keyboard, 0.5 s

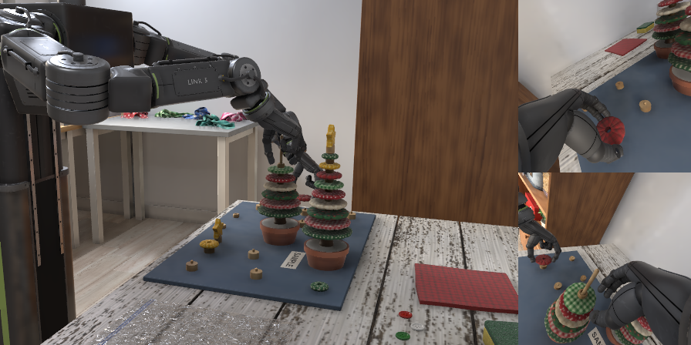R 48 212 1087, -2 97 24, 98 -3 21, 28, tips 13 19 105, 20 59 105, 5 60 106, -8 34 55, -18 33 49. L 117 350 1303, -16 94 -30, -89 0 46, 42, tips 13 -10 104, 20 -65 105, 5 -65 105, -8 -33 51, -17 -33 46. Base. Camera 409, 0 22 98, 100 -1 0

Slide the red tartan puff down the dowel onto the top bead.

R> a83 f56 s32 i3 e10 j1 z22 thumb 0 -7 -1 index 0 7 0 middle 0 8 -1 little 0 0 2 L> a20 r106 s53 x15 ring 0 0 -2 little -1 0 -3
